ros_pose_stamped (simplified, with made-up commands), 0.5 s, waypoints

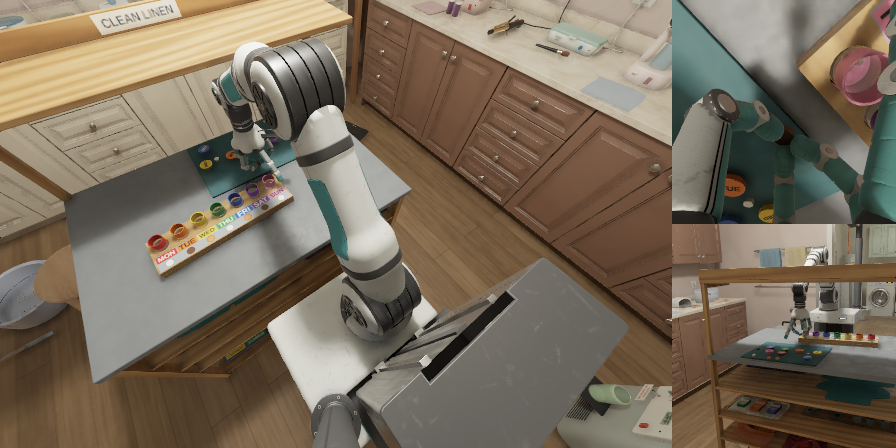R 650 7 63, 0 -1 -100, 7 100 -1, 12, tips 0 -14 133, 106 -34 135, 8 11 133, -8 11 133, -106 -35 135. Base. Camera -2 147 676, 43 -30 -85, -58 -82 0
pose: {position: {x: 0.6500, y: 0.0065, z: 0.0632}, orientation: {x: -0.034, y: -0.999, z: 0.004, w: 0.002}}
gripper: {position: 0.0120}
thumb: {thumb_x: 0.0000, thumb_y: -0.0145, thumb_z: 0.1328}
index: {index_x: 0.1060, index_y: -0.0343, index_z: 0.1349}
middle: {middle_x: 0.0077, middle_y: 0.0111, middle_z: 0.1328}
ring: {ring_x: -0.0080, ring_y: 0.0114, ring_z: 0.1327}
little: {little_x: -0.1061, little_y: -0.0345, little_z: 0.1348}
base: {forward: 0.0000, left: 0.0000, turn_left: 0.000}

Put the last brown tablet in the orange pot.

pose: {position: {x: 0.6301, y: 0.1214, z: 0.0980}, orientation: {x: -0.085, y: -0.996, z: 0.011, w: 0.008}}
gripper: {position: 0.0000}
thumb: {thumb_x: 0.0000, thumb_y: -0.0110, thumb_z: 0.1306}
index: {index_x: 0.1013, index_y: -0.0327, index_z: 0.1388}
middle: {middle_x: 0.0067, middle_y: 0.0096, middle_z: 0.1316}
ring: {ring_x: -0.0061, ring_y: 0.0091, ring_z: 0.1310}
little: {little_x: -0.1014, little_y: -0.0329, little_z: 0.1387}
